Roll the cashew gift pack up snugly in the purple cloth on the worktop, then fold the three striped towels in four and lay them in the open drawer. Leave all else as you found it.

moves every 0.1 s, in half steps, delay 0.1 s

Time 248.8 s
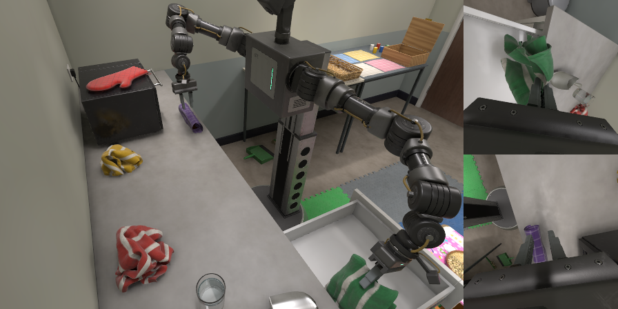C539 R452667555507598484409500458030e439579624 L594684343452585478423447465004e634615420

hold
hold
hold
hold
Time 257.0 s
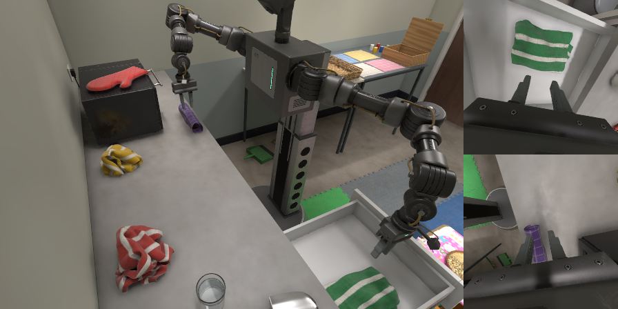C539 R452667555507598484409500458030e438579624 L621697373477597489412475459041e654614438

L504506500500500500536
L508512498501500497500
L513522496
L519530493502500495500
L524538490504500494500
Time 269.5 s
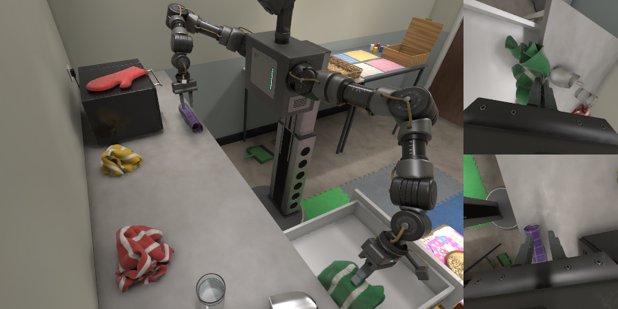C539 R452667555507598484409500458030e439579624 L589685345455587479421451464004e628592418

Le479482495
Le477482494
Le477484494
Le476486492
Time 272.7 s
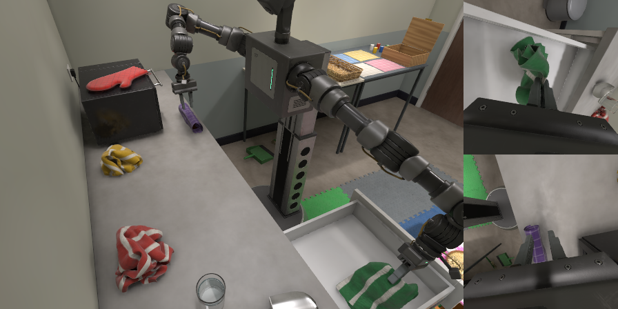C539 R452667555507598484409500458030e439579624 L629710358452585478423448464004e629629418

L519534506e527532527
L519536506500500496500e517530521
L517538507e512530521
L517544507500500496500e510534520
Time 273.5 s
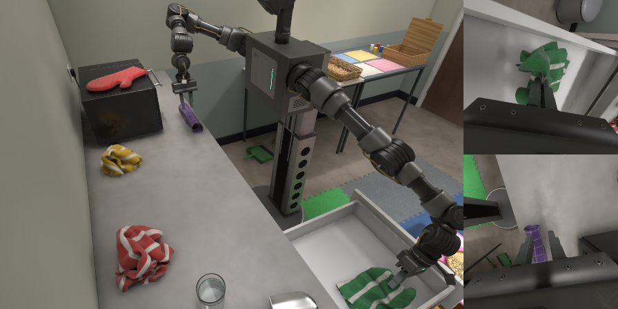C539 R452667555507598484409500458030e439579624 L636726362458589480420453463004e636642427

L514538506502500495500
L512528505503500496500
L508518503
L505510502
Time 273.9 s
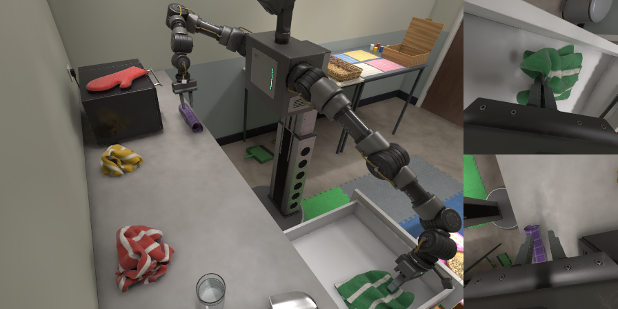C539 R452667555507598484409500458030e439579624 L640734363460590482418456462004e636648430

hold
L500500500
hold
hold
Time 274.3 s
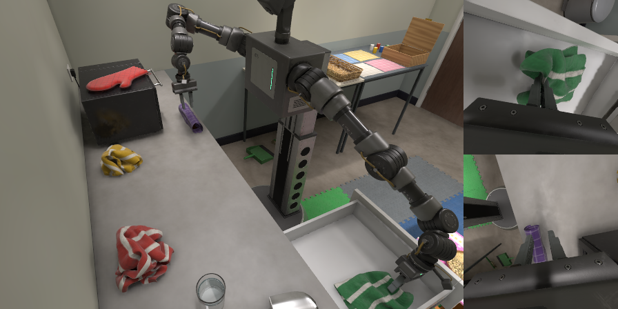C539 R452667555507598484409500458030e439579624 L640735364461590482418457462004e636650431

L503500501499500498500
L506500504501500497500
L511502504503500496500
L514502506502500495500
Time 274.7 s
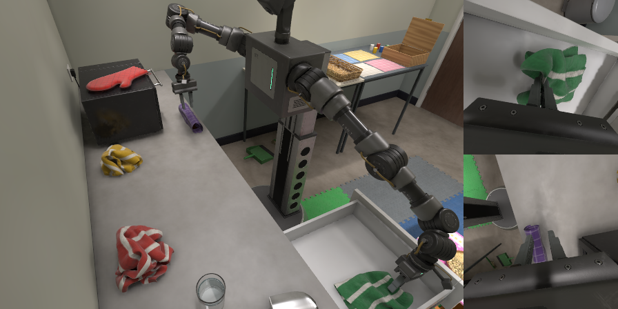C539 R452667555507598484409500458030e439579624 L641735364462591482418458462004e636649430

L518502509503500492500
L521500510505500491500
L518500509504500494500
L516502510504500494500
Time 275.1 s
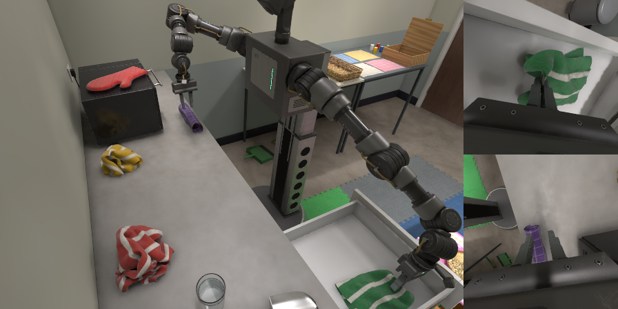C539 R452667555507598484409500458030e439579624 L644735365466593484416462461004e636648430

L512502507502500495500
L509500505
L505500502501500497500
hold
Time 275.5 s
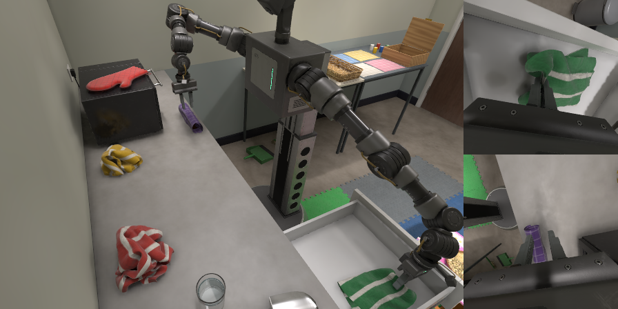C539 R452667555507598484409500458030e439579624 L647736367469594485415466461004e637647430

hold
hold
hold
Le499488494
Le498478487
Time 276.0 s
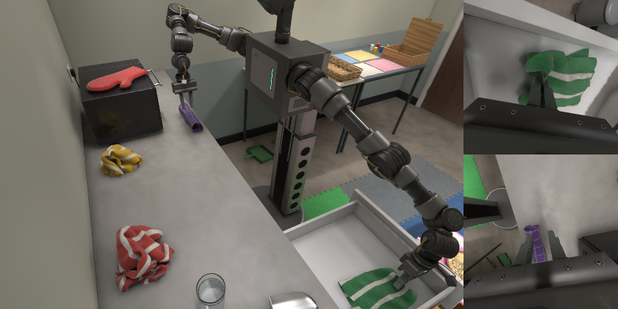C539 R452667555507598484409500458030e439579624 L647736367470594486414467461004e637647430

L500498500500500500536e497474486
Le499478489
L504498503
L504498503501500497500
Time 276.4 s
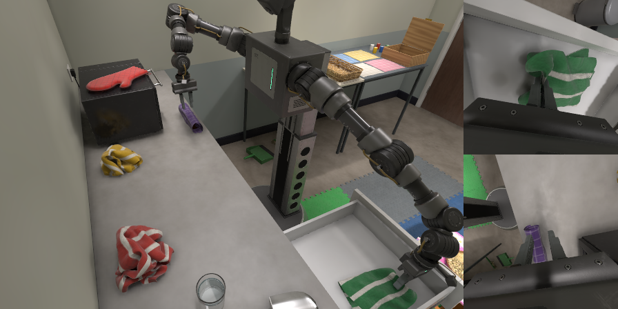C539 R452667555507598484409500458030e439579624 L647735367470594486414466461011e636643428

L504498503
L503498501
L504498503501500497500
L506492504504500494500
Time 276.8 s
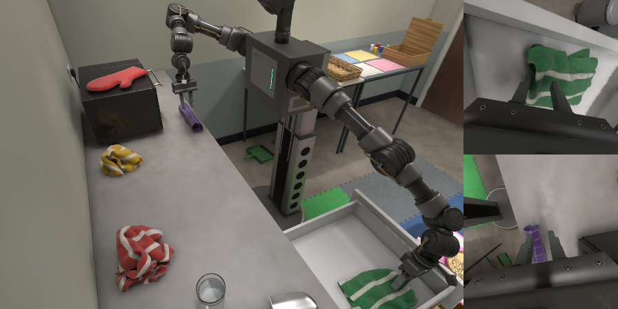C539 R452667555507598484409500458030e439579624 L648735367471595486414467461040e636641427

L509484505505500491500
L514478506506500486500
L520468508509500482500
L518456509508500480500
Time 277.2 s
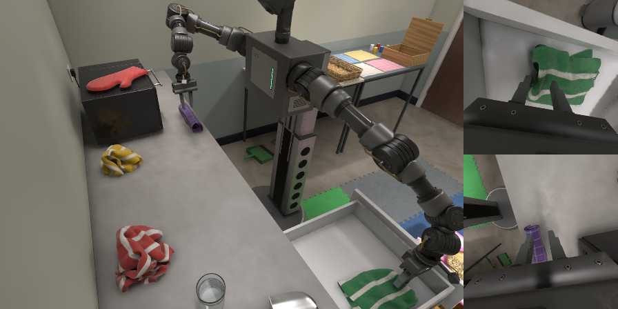C539 R452667555507598484409500458030e439579624 L650732368478597489412476460040e633634422

L512448512507500483500
L500442509505500488500
L490444507
L478448506
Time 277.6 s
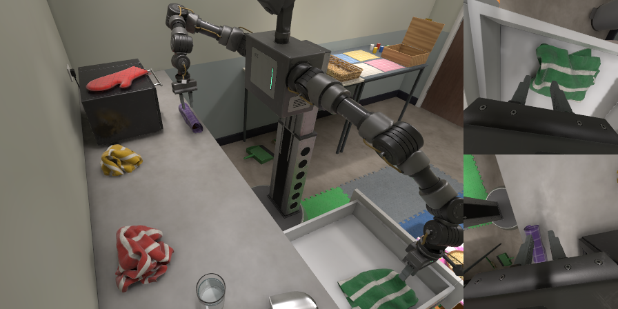C539 R452667555507598484409500458030e439579624 L652722370488599494410486459040e626618415

L470454506
L459460507501500502500
L453466508499500503500
L451468509499500503500
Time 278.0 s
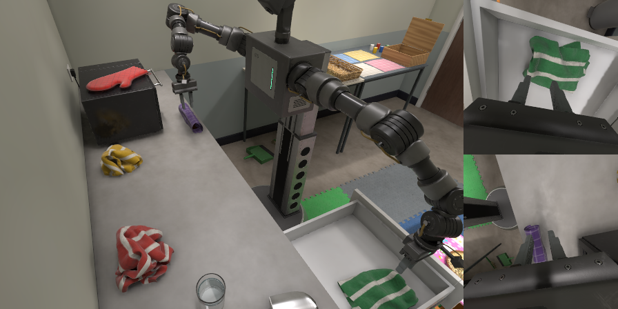C539 R452667555507598484409500458030e439579624 L645713371487599494410486459040e619606412

L450470507499500503500
L450470507499500503500
L450470507500500504500
L452468506
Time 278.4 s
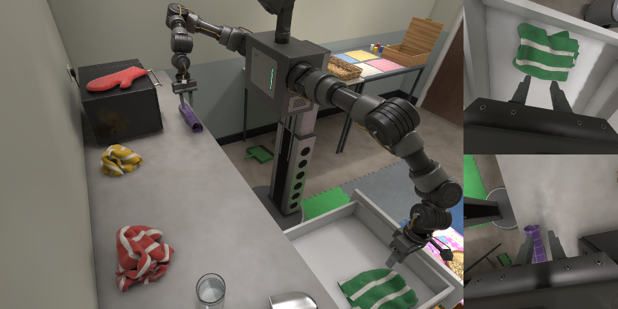C539 R452667555507598484409500458030e439579624 L635707373486599493410484459040e611597410

L452468506499500503500
L451470509499500503500
L451470509499500503500
L456474506499500503500
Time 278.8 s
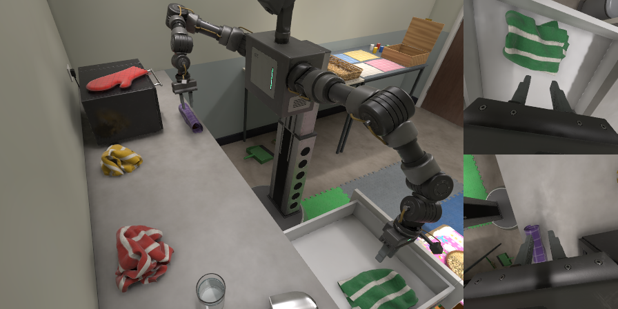C539 R452667555507598484409500458030e439579624 L625701374484598492411482459040e604588410

L464478504499500503500
L475484503
L483488502
L492494502
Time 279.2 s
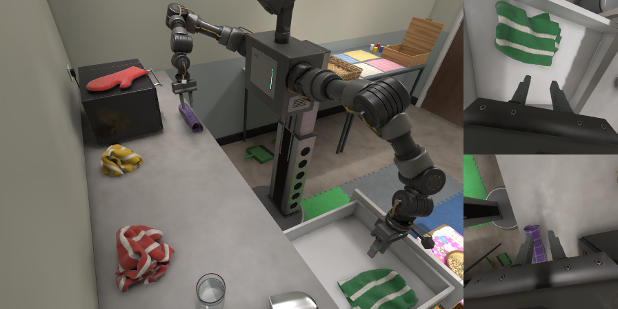C539 R452667555507598484409500458030e439579624 L619697375483598491411480459040e599583410

hold
hold
L498500501499502503510
L488496508
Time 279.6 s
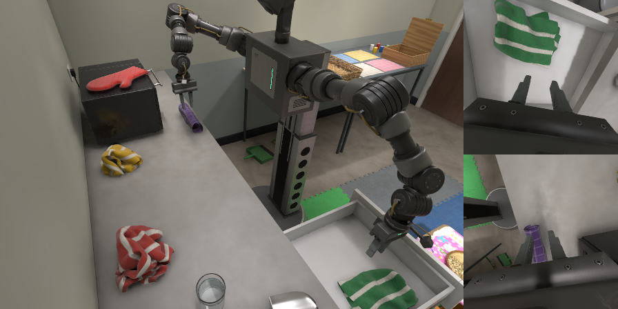C539 R452667555507598484409500458030e439579624 L618697375482598491411480459040e598582411

L474492515498504505500
L457486526497506508500
L443482535495508513500
L428476544495508516500
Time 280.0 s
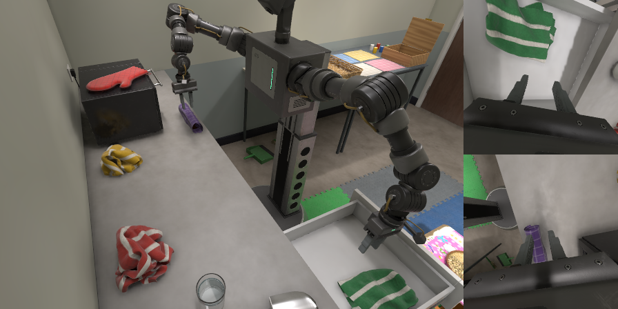C539 R452667555507598484409500458030e439579624 L612695378478597490411476462050e597579411

L417472552494510519500
L408470559493512521500
L408470557493512521500e482468513
L405470556495512521500e479472512
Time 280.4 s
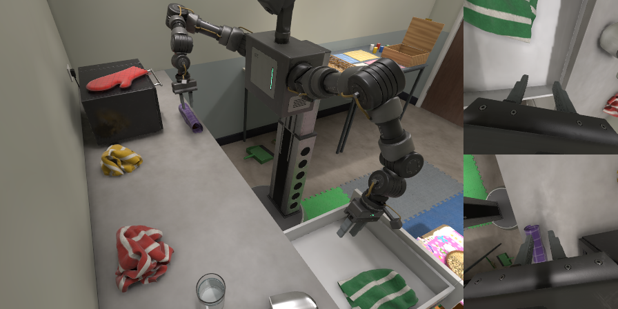C539 R452667555507598484409500458030e439579624 L595689389464593488412462470050e594572414

L406470553495514521500e481474512
L403470548497514517500
L403472539497514513500
L398472533498516510500
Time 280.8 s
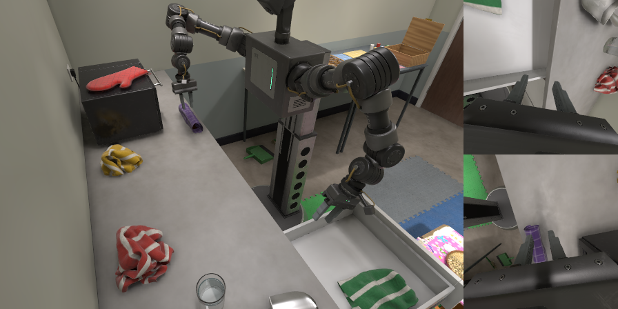C539 R452667555507598484409500458030e439579624 L576684399452587488415451479050e589566416

L398474528499518507500e449474514
L397474526500518504500e441474516
L396474524500516504500e458472519
L396472524501516506500e493468521
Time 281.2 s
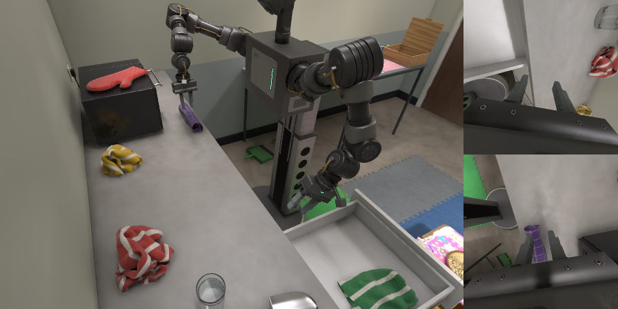C539 R452667555507598484409500458030e439579624 L558679404448585493416447488050e580560419

L399472525501516506500e519470520
L399474521500512504500e526478516
L398480510500506500500e520490508
L396486498501498497500e504502500
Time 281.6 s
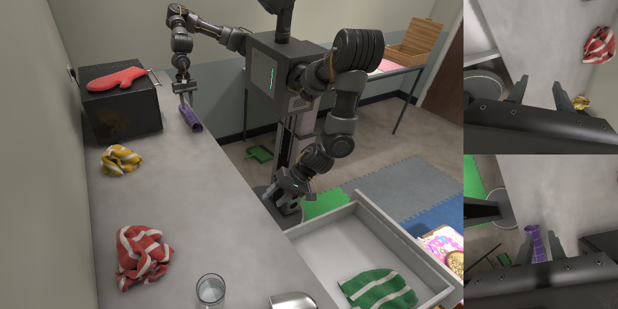C539 R452667555507598484409500458030e439579624 L535673409444583498417444497050e580555423

L395492485501490493500e489510492
L396496480502484490500e476518487
L395496478502482490500e466524486
L395496478502482490500e456530484
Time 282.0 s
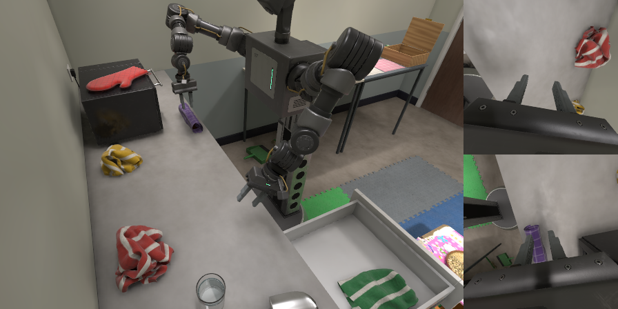C539 R452667555507598484409500458030e439579624 L514672406449586496415449491050e579556422

L398494479502484490500e447532484
L396494480502484490500e437534486
L396496480502484490500e430538490
L396496480500482491500e426542494
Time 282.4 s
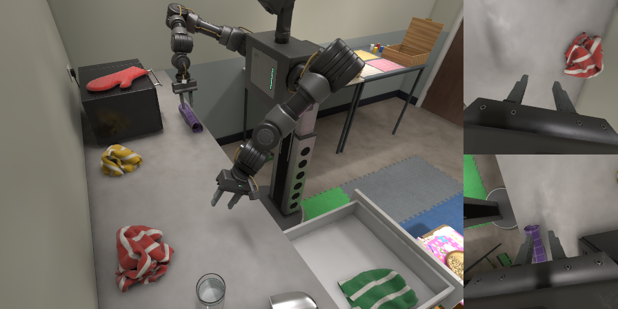C539 R452667555507598484409500458030e439579624 L494671402456589492413455480050e569563419

L396496480500482491500e417538503
L396496480502482490500e407540510
L397496482502484490500e401536522
L408496485501486493500e411536524
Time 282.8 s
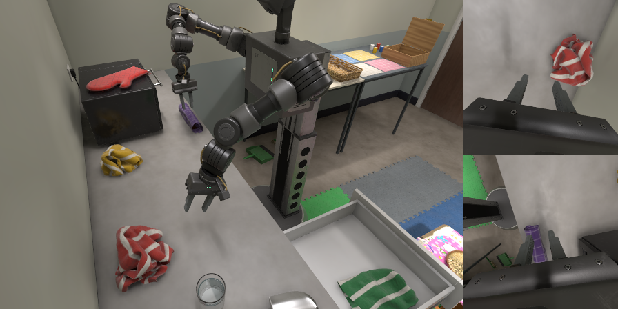C539 R452667555507598484409500458030e439579624 L473671397464592488413462468050e552571419

L425496488499488494500e425532524
L446496491500490496500e445530516
L461498493501494497500e461532508
L479498495e482524500
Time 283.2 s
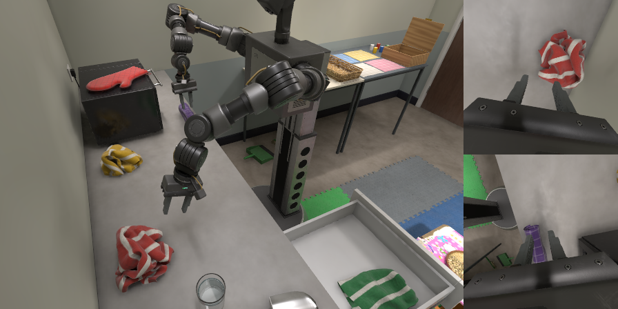C539 R452667555507598484409500458030e439579624 L459670395469594486414466461050e536577424

hold
hold
hold
hold
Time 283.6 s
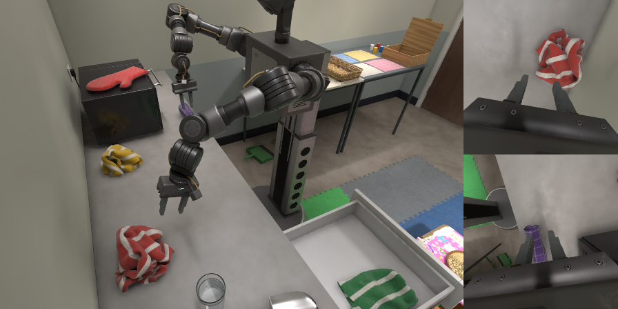C539 R452667555507598484409500458030e439579624 L457670394469594486414466461050e534580424

hold
L502494499
L504482498
L506468499499502503500
L509454500497502504500
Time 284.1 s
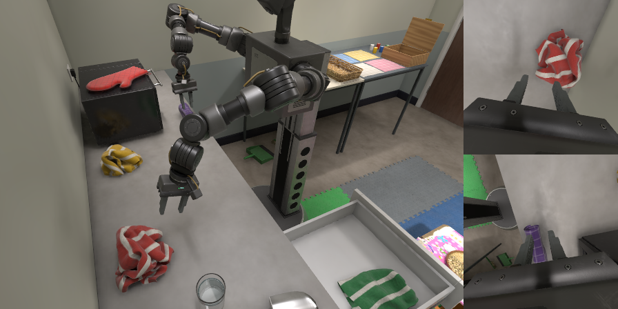C539 R452667555507598484409500458030e439579624 L457669394469594486414466461050e535579424

L512440501496504504500
L516428501496506506500
L521420503496506506500
L527410505496506506500
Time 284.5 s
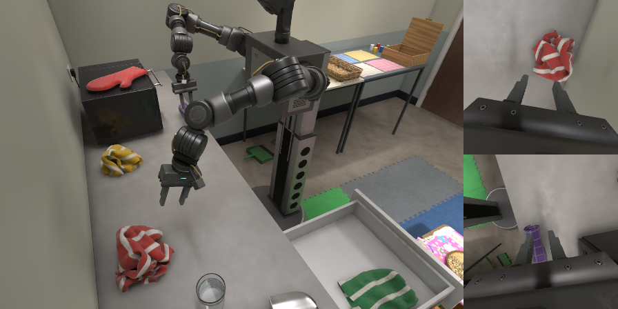C539 R452667555507598484409500458030e439579624 L459658394466593485414463464050e541572423

L530402507495508507500
L537396511495510509500
L546394515494510510500
L552392519494512510500
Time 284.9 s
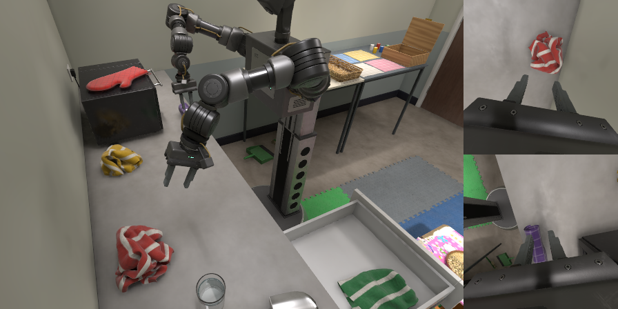C539 R452667555507598484409500458030e439579624 L465639396460590484415457470050e553562424

L557390525492514511500
L562390530492514511500
L566398534490514512500
L572402538488516512500
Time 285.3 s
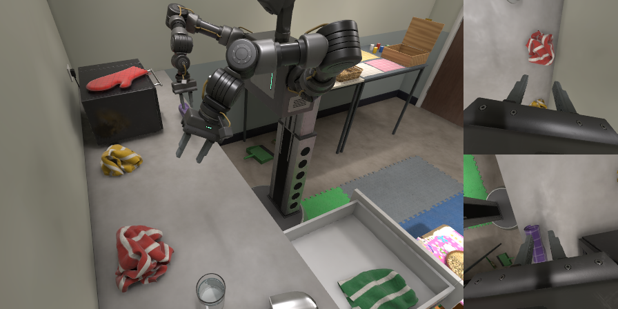C539 R452667555507598484409500458030e439579624 L476617400452586483416449480050e572552426

L577410542488518512500
L578416546487518513500
L579424548486518512500
L578434549484518512500
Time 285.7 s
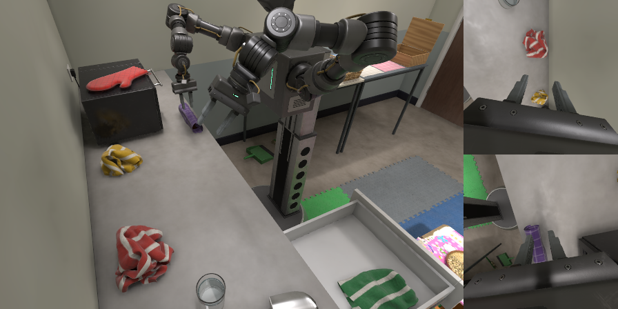C539 R452667555507598484409500458030e439579624 L489600407443580482419441493050e594549428

L576444550484518512500
L573452549483518511500
L570460548481518512500
L567468545481518512500e577538511
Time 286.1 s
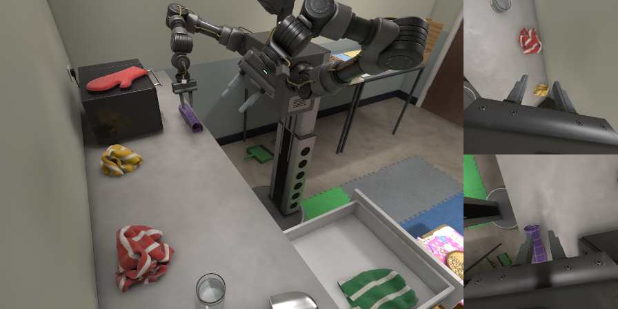C539 R452667555507598484409500458030e439579624 L507586418433571481426433512050e614554430

L561476543480516510500
L558482541480516510500
L550488538479514508500
L545492532481512507500
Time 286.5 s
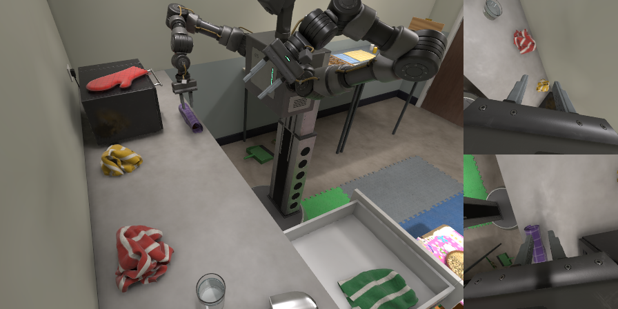C539 R452667555507598484409500458030e439579624 L520581427425563479434431529050e628562432

L538494528481512507500
L532496524483510506500e532534502
L529498522483508506500e526530503
L525498519487506504500e521524503
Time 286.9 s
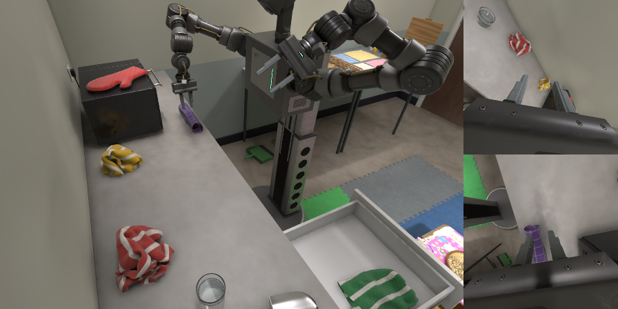C539 R452667555507598484409500458030e439579624 L527580432420556478440432542050e635571432

L519500515489506505500e516524501
L512500512491504504500e511518499
L508502507495504503500
L506500504496502500500
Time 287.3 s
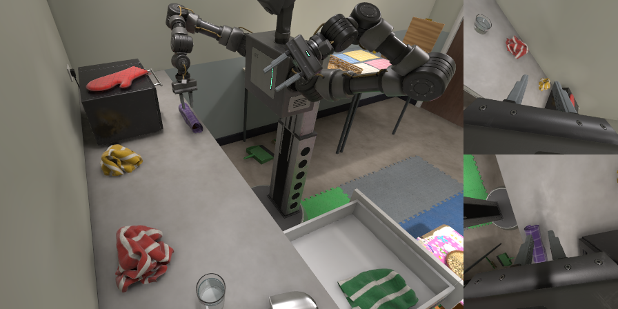C539 R452667555507598484409500458030e439579624 L532579436417551476445434551050e639575432

hold
hold
hold
hold
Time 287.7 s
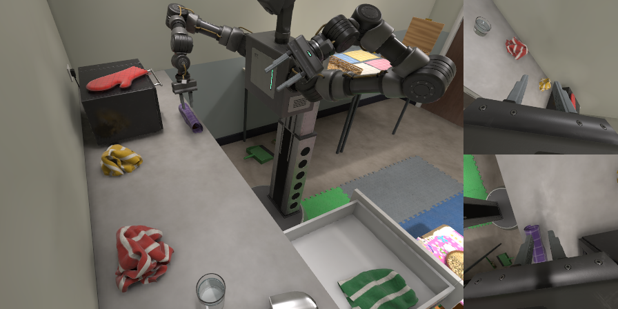C539 R452667555507598484409500458030e439579624 L532580437417550476446435553050e639576432

hold
L499500498
L498500496503500501500
L496502493508500503500
L493504486513498503500e497518486
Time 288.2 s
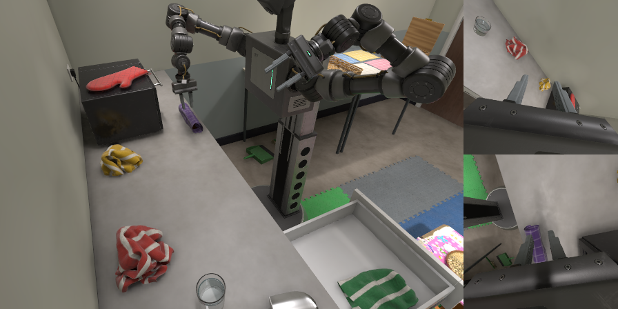C539 R452667555507598484409500458030e439579624 L532580436417550477446434552050e639576432

L491508478516498505500e496522487
L488510470521498505500e494528483
L485514465525498506500e487538473
L480518459529498506500e480542469
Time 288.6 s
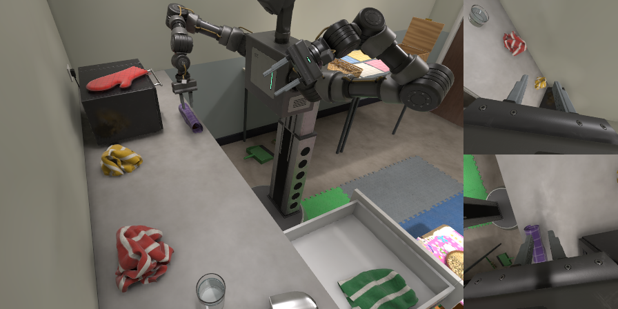C539 R452667555507598484409500458030e439579624 L530581431415550482448426543050e638581428

L473526453534498506500e477548467
L465534448537496506500e472552465
L459542444538496506500e464556462
L451552446542496504500e455560460
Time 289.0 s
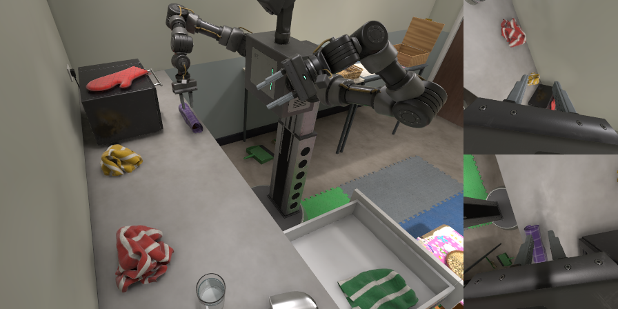C539 R452667555507598484409500458030e439579624 L524587422413549493450416523050e633590422

L442564446543498501500
L432576449543498497500
L424586455541498493500
L415598464540498491500e422556465
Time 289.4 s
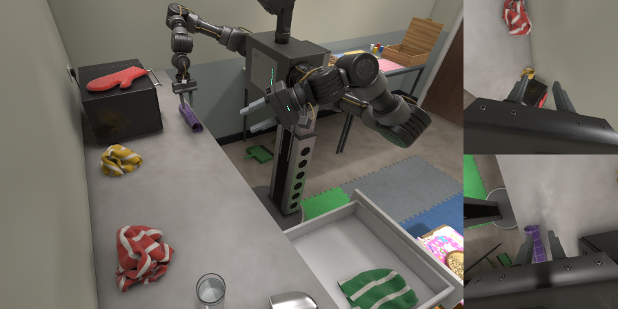C539 R452667555507598484409500458030e439579624 L512600411414550507450414497050e623602414

Re501498497 L410606471537498489500e418548469
Re502496499 L405614480534498483500e411538473
L403616492530500479500e403530479
L403624503526500476500e397528482
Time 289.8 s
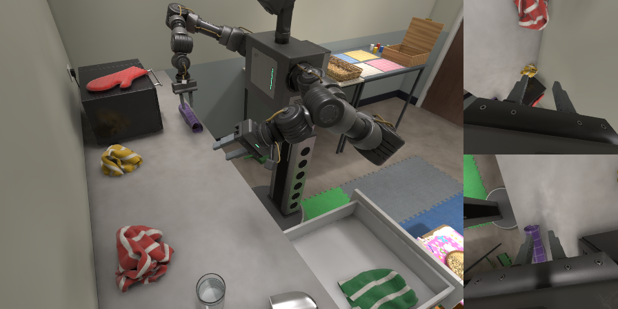C539 R452667555507598484409500458030e439579624 L494622406419555520442422475050e606612407

L407624510519500475500e397520486
L413626514513500471500e397512495
L422618514507500470500e394500499
L433612513502498468500e394494503
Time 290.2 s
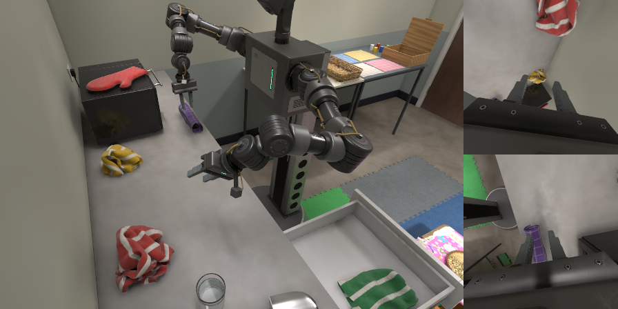C539 R452667555507598484409500458030e439579624 L476647408430566528429438467050e585616405

L444602508496498469500e402486510
L453594501490498471500e410480513
L462582492487498473500e414480516
L471570486482498473500e417478521
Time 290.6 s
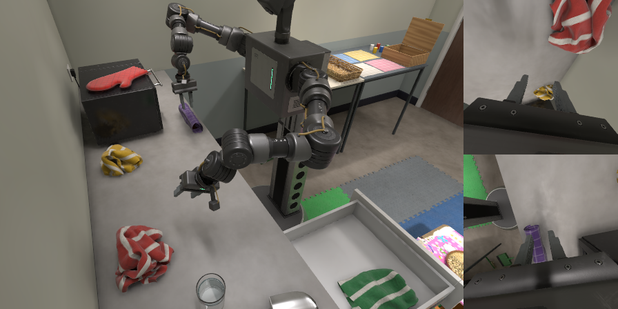C539 R452667555507598484409500458030e439579624 L465668409445580526418454468050e565614406

L478556478479496475500e425474519
L483542470476496478500e435470523
L487528464477496480500e443470519
L490518462479496484500e450472520
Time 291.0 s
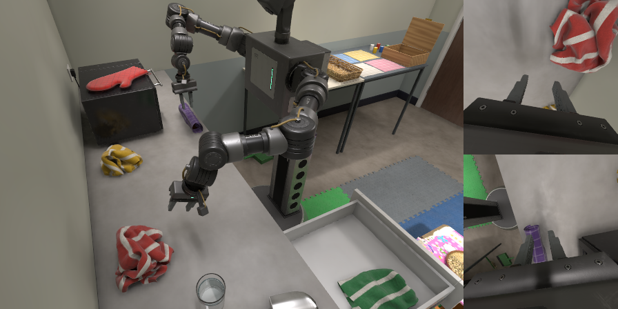C539 R452667555507598484409500458030e439579624 L460679404459590513411463472050e550609410

L492508461478496486500e453470523
L495504462479496488500e463474520
L497498466482498491500
L497494472486498494500
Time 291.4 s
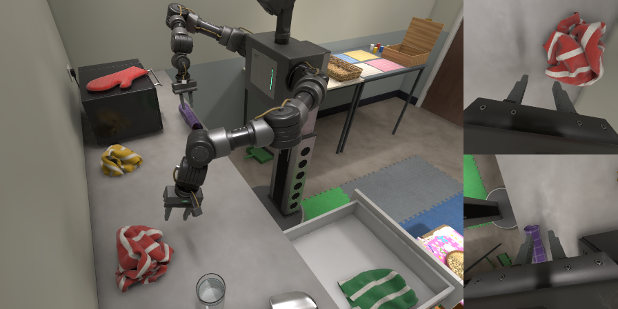C539 R452667555507598484409500458030e439579624 L459680396467594499409468474050e540604415

L498494479488498495500
L501496488
hold
hold
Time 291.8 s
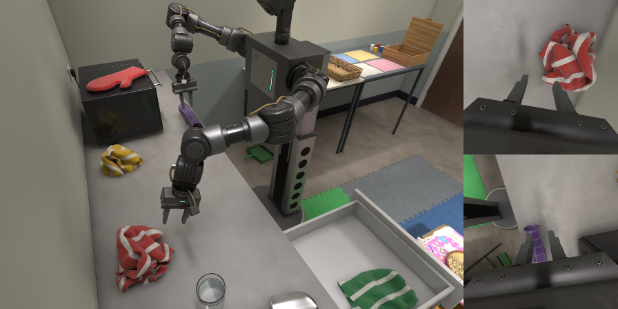C539 R452667555507598484409500458030e439579624 L458679393470595492408469476050e537602417

L500500500
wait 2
L498506496500498500508
L496514491500494500500
L492526484498490501500
